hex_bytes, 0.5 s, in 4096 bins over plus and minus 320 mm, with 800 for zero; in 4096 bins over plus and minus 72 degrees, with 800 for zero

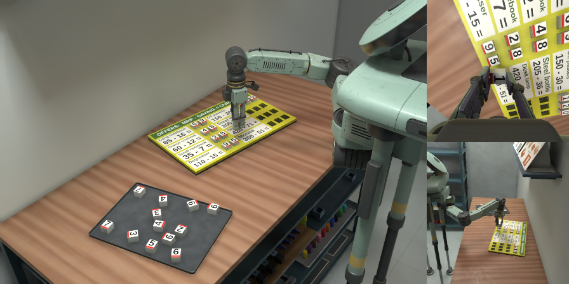R 49 920 1452, 0 100 -1, -36 0 93, 30. Base. Camera 1025, -2 57 82, 100 4 0

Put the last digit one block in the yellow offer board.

5C5AC882680180169FCB3800800800
